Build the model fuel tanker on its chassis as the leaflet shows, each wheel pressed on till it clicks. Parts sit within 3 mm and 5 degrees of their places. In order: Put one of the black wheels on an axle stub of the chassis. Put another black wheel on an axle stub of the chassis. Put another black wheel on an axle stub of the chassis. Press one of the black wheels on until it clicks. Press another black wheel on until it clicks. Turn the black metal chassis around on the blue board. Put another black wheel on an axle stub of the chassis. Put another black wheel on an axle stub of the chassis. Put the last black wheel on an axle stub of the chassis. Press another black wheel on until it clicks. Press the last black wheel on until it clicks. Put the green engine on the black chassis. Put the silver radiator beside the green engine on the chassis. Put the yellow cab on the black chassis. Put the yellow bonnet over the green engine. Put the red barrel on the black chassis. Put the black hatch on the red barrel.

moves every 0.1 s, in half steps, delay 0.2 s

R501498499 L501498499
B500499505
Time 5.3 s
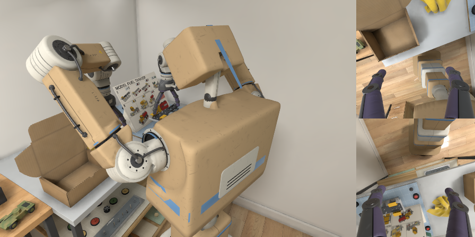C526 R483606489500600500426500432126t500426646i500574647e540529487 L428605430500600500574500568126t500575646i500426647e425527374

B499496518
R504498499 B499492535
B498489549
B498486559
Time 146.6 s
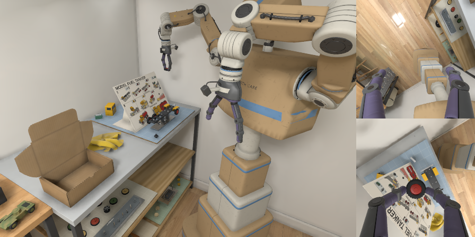C526 R481586603504600502548500412038t500473646i500528646e527504585 L529576390501600500455500589126t500575646i500426647e581504371

Ri500491498 B518548420
B518546423
Ri500489497 B517544427
Rt500509498i500486497 B515542431
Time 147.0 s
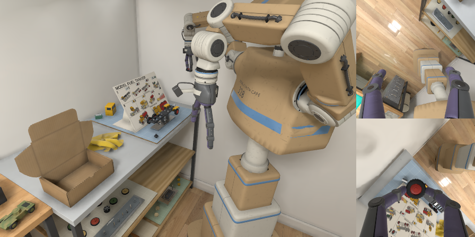C526 R518586603505600501525500403038t500473646i500528646e558504574 L512576385501600500479500598126t500575646i500426647e557504353

Rt500511497i500484496 B514540436
Rt500513497i500482495 B513536442
R502496498t500511497i500484496 B512532447
Rt500506499i500491498 B510529453
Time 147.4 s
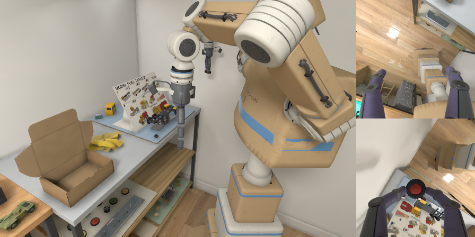C526 R547586595505600500504500400038t500473646i500528646e581504558 L497576383501600500499500600126t500575646i500426647e534504343

B508524461
B507519468
Rt500507498 B505514477
B503510485
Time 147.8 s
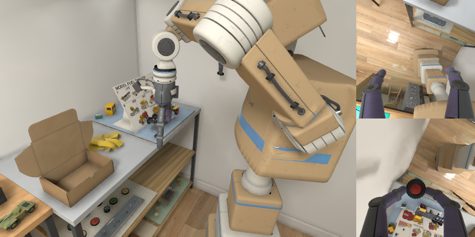C526 R565586588505600500491500400038t500473646i500528646e595504545 L487576384501600500513500599126t500575646i500426647e517504339

B501505493
hold
hold
hold
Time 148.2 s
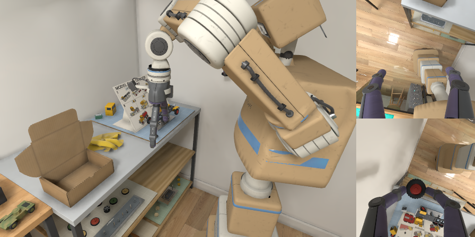C526 R570586585505600500487500401038t500473646i500528646e599504540 L484576385501600500516500599126t500575646i500426647e511504338

hold
hold
hold
hold
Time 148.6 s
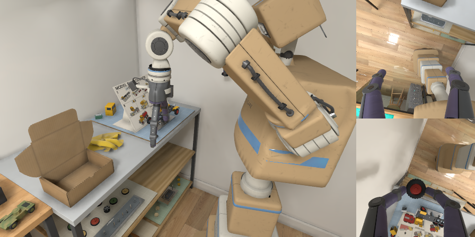C526 R570586585505600499487500401038t500473646i500528646e599504540 L484576385501600500516500599126t500575646i500426647e511504338

hold
R490506489503512508500
R476518477506526515500
R463528467507538523500
R452534463507548531500
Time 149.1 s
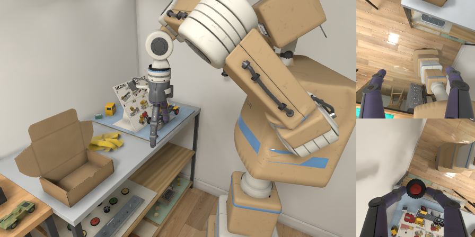C526 R569587584503600500483501401038t500473646i500528646e601505540 L484576385501600500516500599126t500575646i500426647e511504338

R441542466505558538500
R429548472502562542500t500508498i500488497
R422550481498562545500t500510497i500485496
R418552492495562547500t500512496i500483495
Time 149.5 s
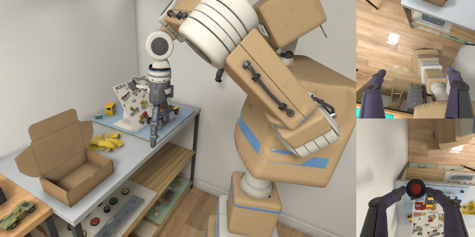C526 R558595578483598508450498413038t500473646i500528646e616516543 L484576385501600500516500599126t500575646i500426647e511504338

R415560498489560550500t500513496i500480494
R417568500485558551500t500514496i500478493
R418576490481556553500t500515495i500476492
R417582474480552555500
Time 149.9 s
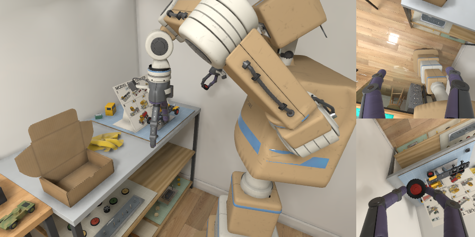C526 R539607576456588518422472445038t500474645i500528646e621531548 L484576385501600500516500599126t500575646i500426647e511504338

R425582454476548556500
R430578437472544557500
R443566427470540557500
R457550423471534553500
